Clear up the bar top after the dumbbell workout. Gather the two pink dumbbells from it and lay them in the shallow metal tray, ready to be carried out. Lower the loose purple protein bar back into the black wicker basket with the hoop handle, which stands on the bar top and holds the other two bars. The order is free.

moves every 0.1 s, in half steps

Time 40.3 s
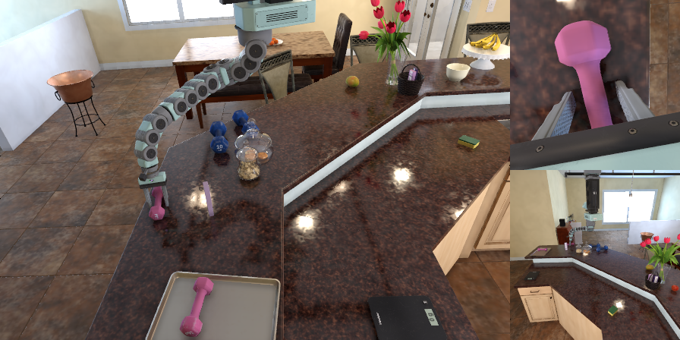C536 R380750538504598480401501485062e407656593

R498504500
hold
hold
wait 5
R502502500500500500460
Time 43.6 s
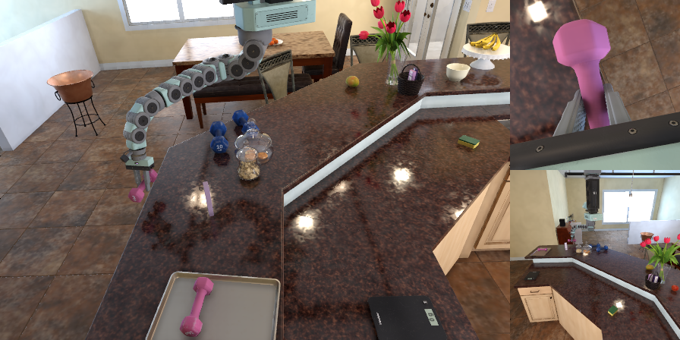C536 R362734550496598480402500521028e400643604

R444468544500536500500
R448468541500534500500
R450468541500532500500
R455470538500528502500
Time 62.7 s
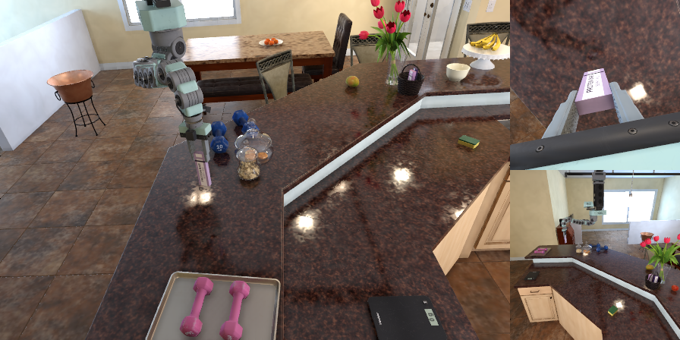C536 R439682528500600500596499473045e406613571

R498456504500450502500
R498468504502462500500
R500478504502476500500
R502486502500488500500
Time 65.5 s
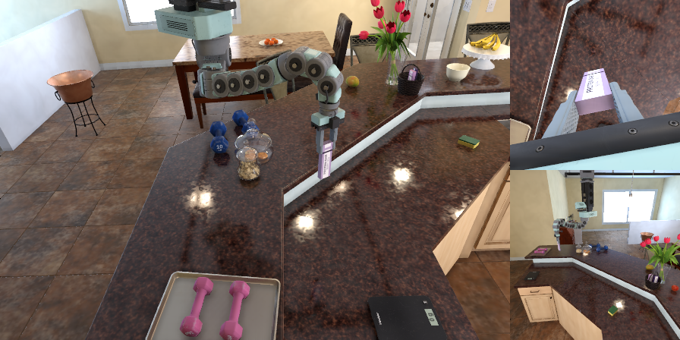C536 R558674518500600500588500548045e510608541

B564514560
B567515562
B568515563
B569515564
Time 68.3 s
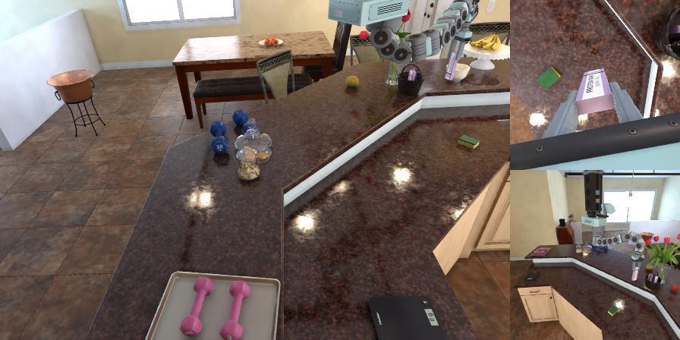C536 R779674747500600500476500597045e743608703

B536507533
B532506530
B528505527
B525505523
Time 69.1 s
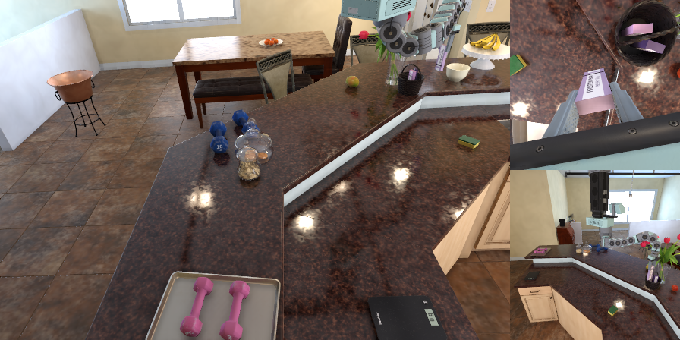C536 R781674781500600500463500593045e751608737

B505501505
hold
hold
hold
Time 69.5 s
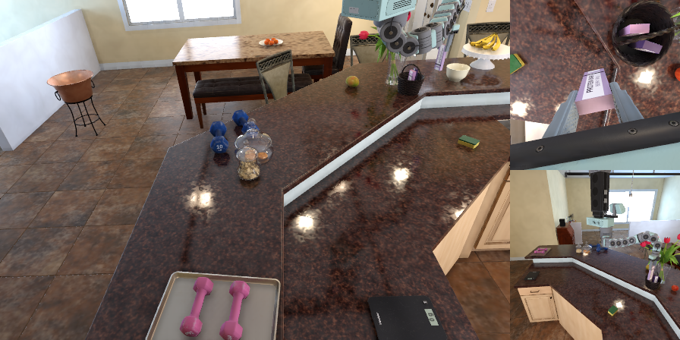C536 R781674783500600500463500593045e752608738

hold
R497500506500504500500
R493502515500508500500
R489502527500514502500
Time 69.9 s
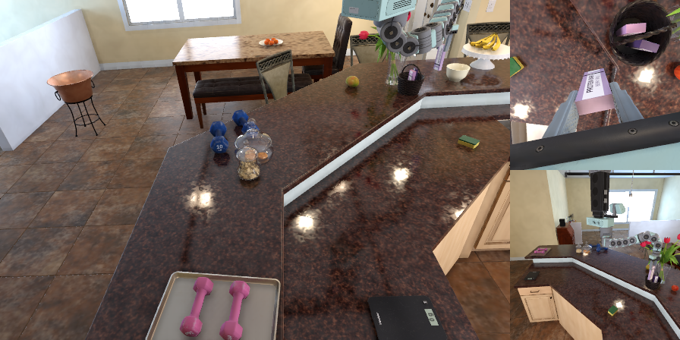C536 R780675785499600500466500594045e751608740

R484504538500520502500
R477506552498528502500
R470508561498532502500
R468508567498536502500e478476560
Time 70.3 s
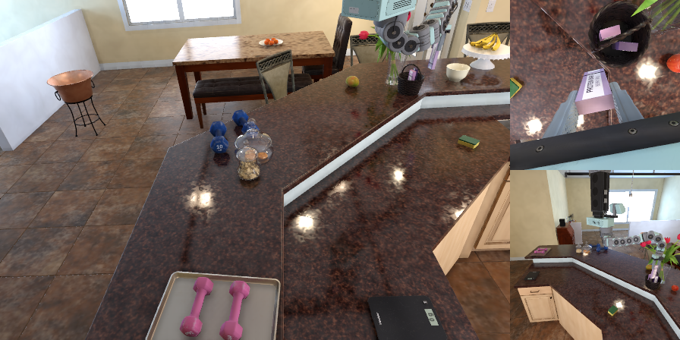C536 R774676797497600499486500599045e749606749

R469508569500536502500e480492560
R469512569500536502500e480512560
R472524563500530502500e481520554
R482550540500518502500e487524535
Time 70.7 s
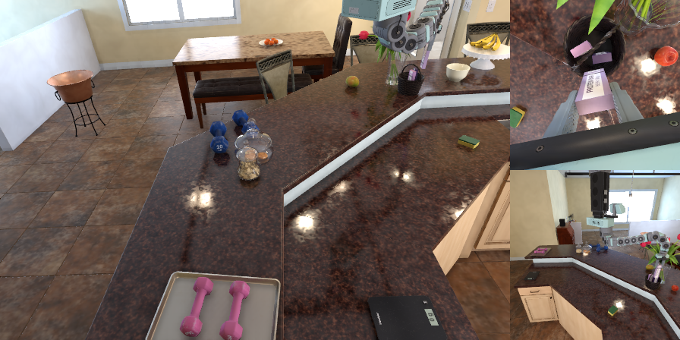C536 R768680810494600500510500599045e745607762

R492570517
R496582502
R496580500
R498578498
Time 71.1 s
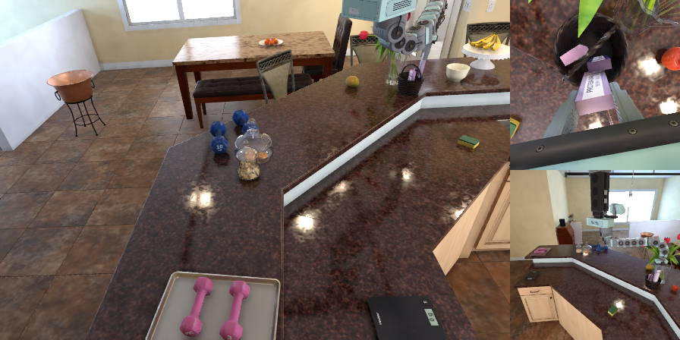C536 R767697811494600500511501599045e744615764

R500576500
R498574500
R498568500
R498556498
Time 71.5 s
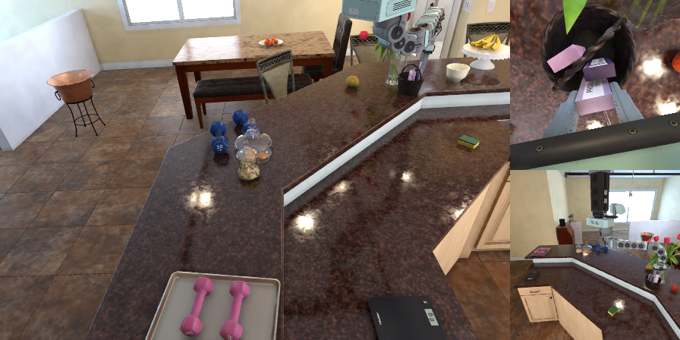C536 R767712812494600500511500599045e744624765

R500546498e500538496
R500536500
R498530500
R500522500
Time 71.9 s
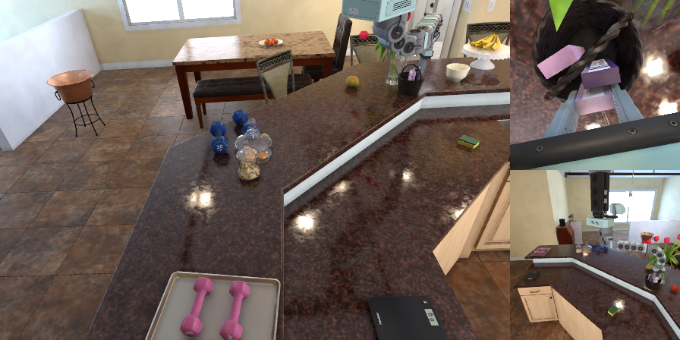C536 R766719812494600501511500599045e744631765

R502516498
R500508500
hold
hold
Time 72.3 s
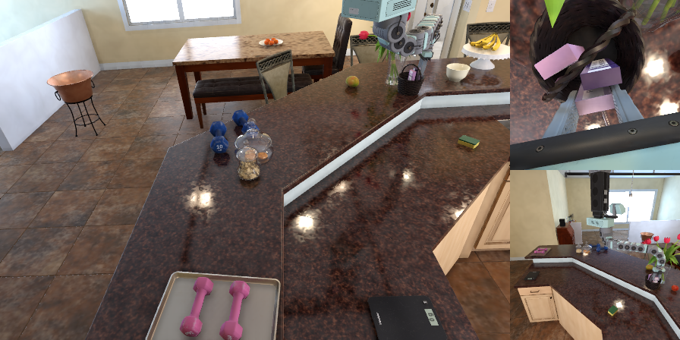C536 R766721811494600501511500599045e744632765

R500502500500500500510
R500502500500500500507
hold
hold
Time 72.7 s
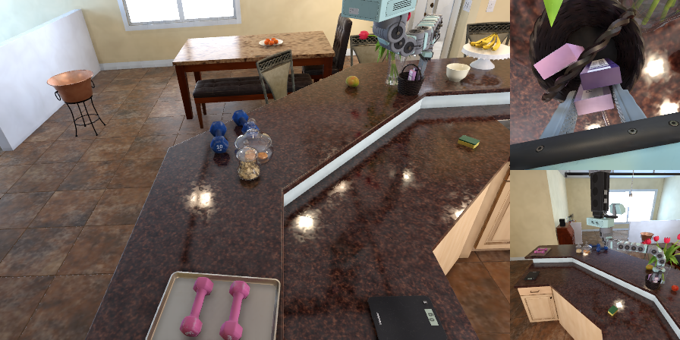C536 R766721811494600501511500599050e744632765

hold
hold
R500496500
R500488500
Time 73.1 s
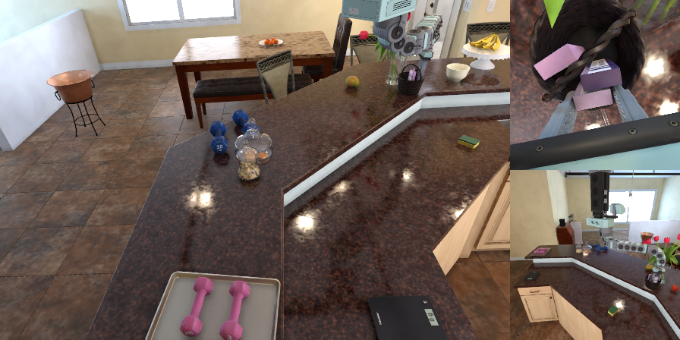C536 R766721811495600501511500599052e744632765

R500472500
R500454500
R502434500
R500418500
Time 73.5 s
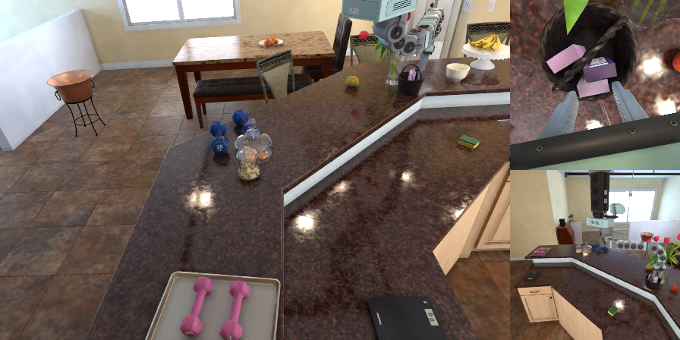C536 R767709811495600501511500599052e744627764

R498408498500500500540
R500404498500500496540
R497412494498500496540
R496424496498500496540
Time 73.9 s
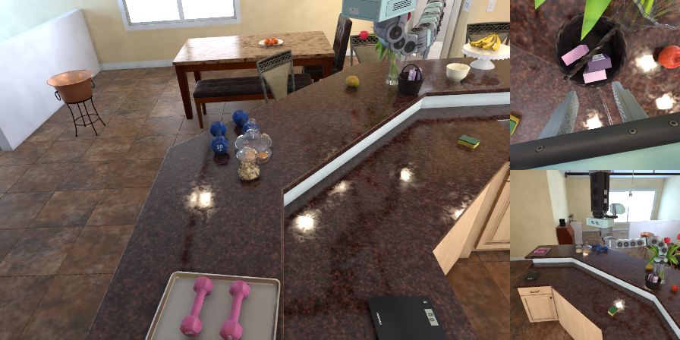C536 R766690811499600501511499599057e743617761

R495446494498500496540
R496468496498500498540
R496484496498500500540
R498492498
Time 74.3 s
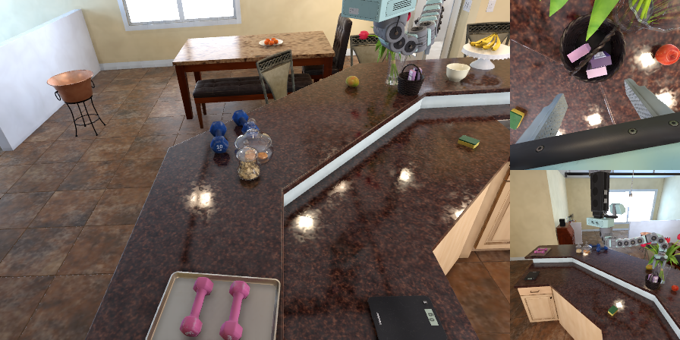C536 R765684810500600500511500599092e742613761

hold
hold
hold
hold
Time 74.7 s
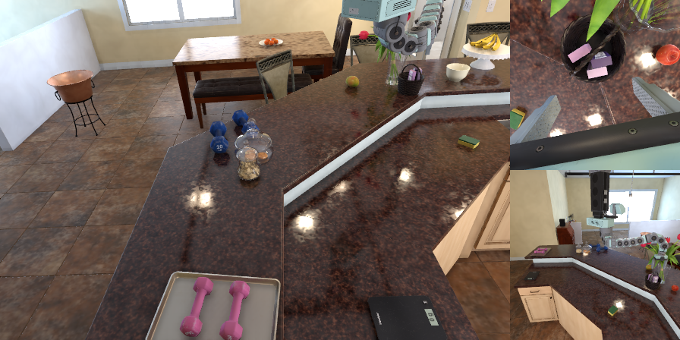C536 R765684810500600500511500599110e742612761

hold
hold
hold
R498500498
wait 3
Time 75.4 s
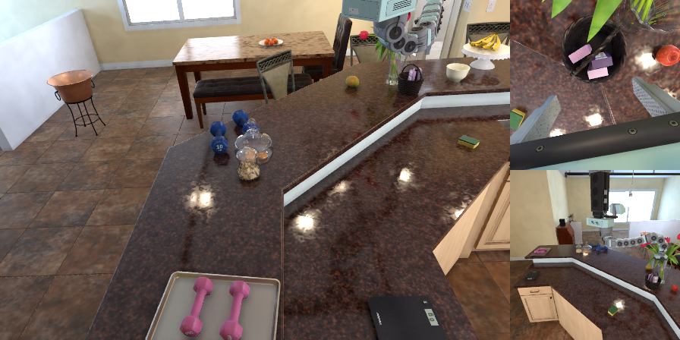C536 R765684810500600500511500599110e742613761

hold
hold
hold
hold
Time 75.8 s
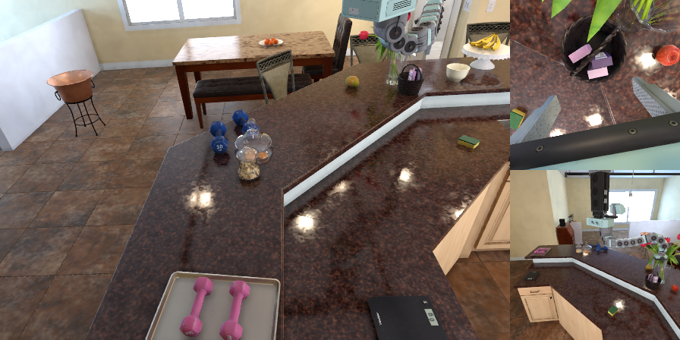C536 R765684810500600500511500599110e742613761

hold
hold
hold
hold
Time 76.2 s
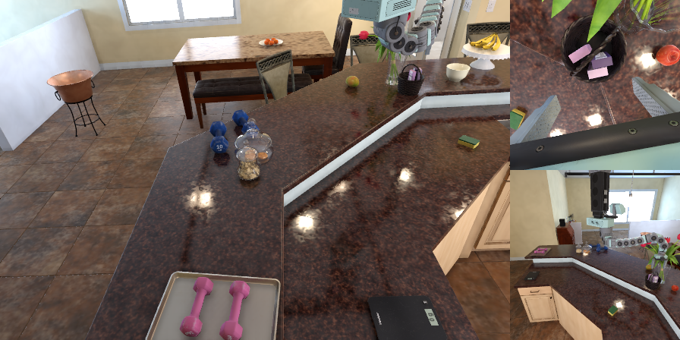C536 R765684810500600500511500599110e742613761

done
